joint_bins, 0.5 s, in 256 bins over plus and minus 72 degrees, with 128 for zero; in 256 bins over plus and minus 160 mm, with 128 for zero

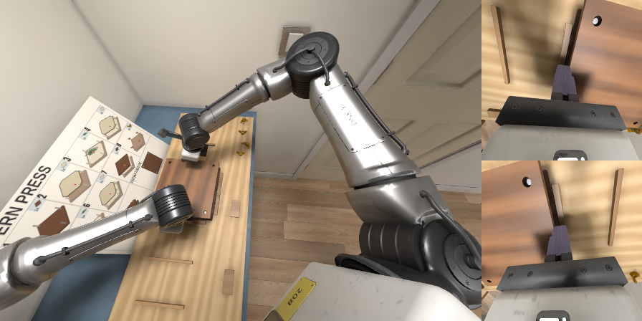R joints 102 29 -121 101 87 -48 28, 553 -94 81, 21 20 -96, 71 -71 1, 0. L joints 90 20 -106 121 74 -91 148, 400 59 81, 19 23 -96, 71 -70 -3, 0. Torso joints 295. Base. Camera 210 -42 606, 36 -31 -88, -65 -76 0

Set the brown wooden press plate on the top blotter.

127 126 125 126 126 131 129 1 126 128 126 127 125 130 128 0 128 128 128 128
